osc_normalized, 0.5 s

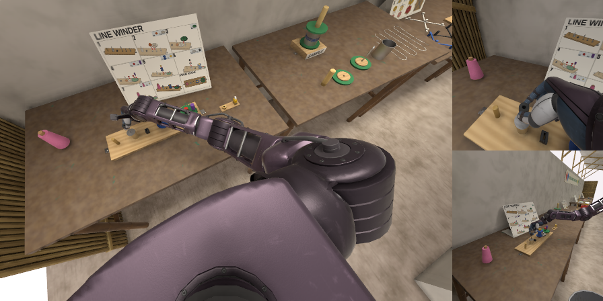R 600 140 103, 0 59 -81, 100 0 0, 6, tips 13 27 104, 13 53 105, 5 38 53, -8 35 47, -18 35 42. Base. Head -30 66. Camera 103 -31 631, 35 -20 -91, -50 -87 0

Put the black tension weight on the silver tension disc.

[0.001, 0.007, -0.078, 0.000, 0.000, 0.000, 1.00, 0.000, 0.000, 0.000, 0.000, 0.000, 0.000, 0.000, 0.000, 0.000, 0.000, 0.000, 0.000, 0.000, 0.000, 0.000, 0.000, 0.000, 0.000, 0.000, 0.000]
